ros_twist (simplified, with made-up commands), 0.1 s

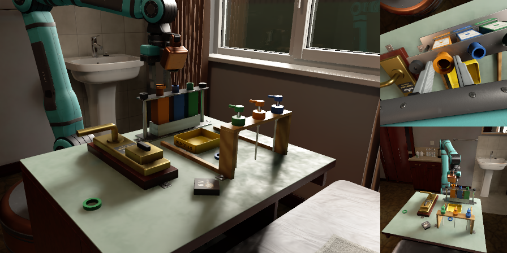R 448 128 171, -1 -1 -100, 12 99 -1, 37. Camera 1263 -513 386, -68 65 -33, 69 73 1

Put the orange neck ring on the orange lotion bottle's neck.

twist: {linear: {x: 0.000, y: 0.001, z: -0.017}, angular: {x: 0.00, y: 0.00, z: 0.00}}
gripper: {position: 0.000}
